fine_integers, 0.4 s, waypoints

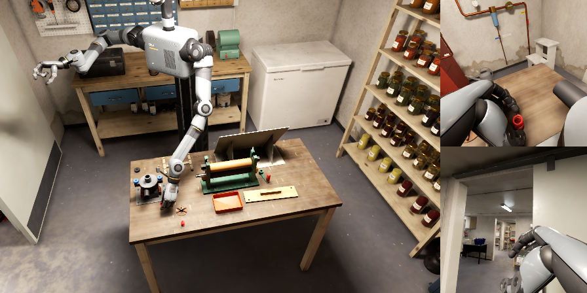R 594 -420 556, 81 14 -57, 52 -63 58, 23, tips 17 19 124, 26 73 125, 6 44 75, -13 40 66. L 631 296 27, 20 -35 -92, -78 -62 6, 18, tips 16 -23 123, 26 -71 125, 6 -44 75, -13 -40 67. Base. Camera 1327 1008 1288, -66 -35 -66, -48 88 1
59351,-41971,55606,22677,11789,12770,2266,1732,1912,12360,2588,7272,12455,560,4383,7495,-1313,4040,6631,63084,29588,2742,25899,-12289,4958,1794,1650,-2283,12332,2567,-7056,12466,560,-4398,7478,-1308,-3999,6678,0,0,0

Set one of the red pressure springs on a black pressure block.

59347,-41968,55607,22677,11789,12770,2247,1742,1912,12361,2590,7235,12450,560,4360,7542,-1332,4022,6563,63072,29597,2740,25891,-12282,4951,970,1656,-2843,12330,2453,-6505,12467,560,-4401,7400,-1310,-3999,6688,-1,0,2
